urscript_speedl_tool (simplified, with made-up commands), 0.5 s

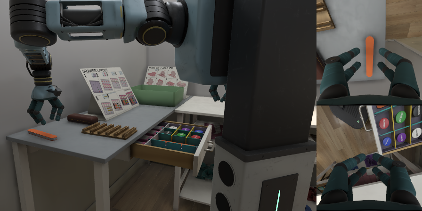R 301 165 938, 0 100 0, -78 1 63, 13, tips 18 -15 131, 19 15 131, -19 15 131, -19 -15 131. L -428 226 749, 1 100 1, -48 1 -87, 40, tips 19 28 131, 19 -28 131, -19 -28 131, -19 28 131. Base. Camera 384, 0 21 98, 100 -2 0

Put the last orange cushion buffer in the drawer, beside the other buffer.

right: speedl(in_tool([0.000, 0.000, 0.000, 0.00, 0.00, 0.00]), a=5)
right: rq_move(223)
right: set_thumb([0.000, 0.000, 0.000])
right: set_index([0.000, 0.000, 0.000])
right: set_middle([0.000, 0.000, 0.000])
right: set_ring([0.000, 0.000, 0.000])
left: speedl(in_tool([0.001, -0.002, 0.002, 0.00, 0.00, 0.00]), a=5)
left: rq_move(164)
left: set_thumb([0.000, 0.000, 0.000])
left: set_index([0.000, 0.000, 0.000])
left: set_middle([0.000, 0.000, 0.000])
left: set_ring([0.000, 0.000, 0.000])
set_base([0.000, 0.000, 0.000])
